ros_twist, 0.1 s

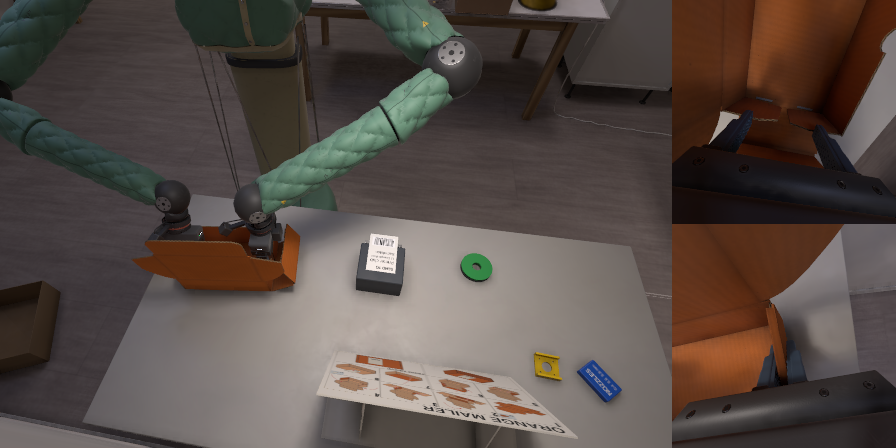R 742 -99 39, 48 0 -88, 1 -100 0, 9. L 712 137 86, 0 0 -100, -100 -1 0, 83. Base. Camera 1217 360 959, -57 -5 -82, -5 100 -3

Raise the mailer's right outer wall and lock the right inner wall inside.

right_twist: {linear: {x: 0.001, y: -0.001, z: -0.016}, angular: {x: 0.00, y: 0.00, z: 0.00}}
right_gripper: {position: 0.008}
left_twist: {linear: {x: 0.000, y: 0.000, z: 0.000}, angular: {x: 0.00, y: 0.00, z: 0.00}}
left_gripper: {position: 0.085}
cmd_vel: {linear: {x: 0.000, y: 0.000}, angular: {z: 0.00}}
